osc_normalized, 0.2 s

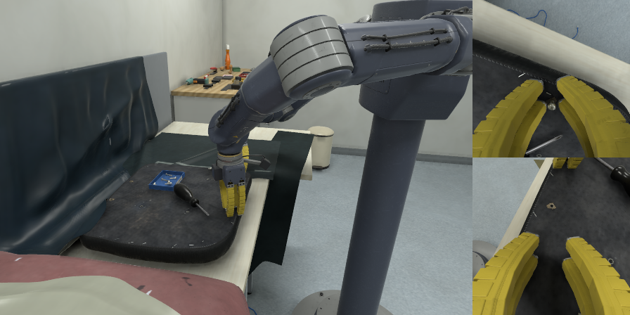R 521 3 95, 1 77 -64, 100 1 2, 31. L 529 202 83, -5 -2 -100, -26 97 0, 15. Camera 548 957 563, -3 -92 -39, -100 3 1

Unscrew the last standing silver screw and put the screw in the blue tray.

[0.000, 0.000, 0.000, 0.000, 0.000, 0.000, 0.46, -0.001, 0.020, 0.000, -0.006, -0.007, -0.383, 1.00]
